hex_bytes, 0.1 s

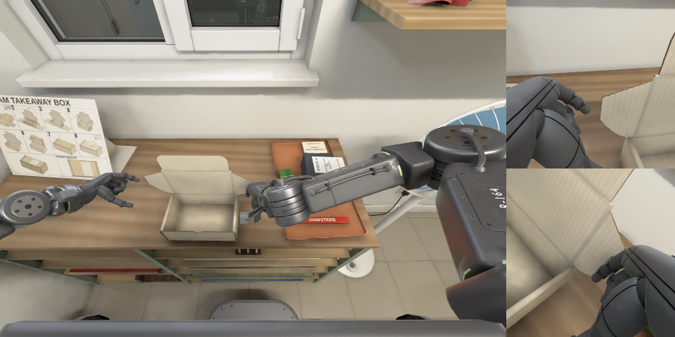R -2 496 257, -16 99 -5, -28 0 96, 48, tips 12 -2 104, 12 81 105, 5 36 62, -8 34 56, -18 33 50. L -337 471 290, 66 74 11, 16 0 -99, 48, tips 13 2 104, 12 -81 105, 5 -37 63, -8 -34 55, -18 -32 50. Base. Head 0 52. Camera 1403, 0 78 62, 100 0 0

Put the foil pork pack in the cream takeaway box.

7897E37F180080080068880080080080080080080080080080080080080080080080080080080080080067F800800800800800800800800800800800800800800800800800800800800
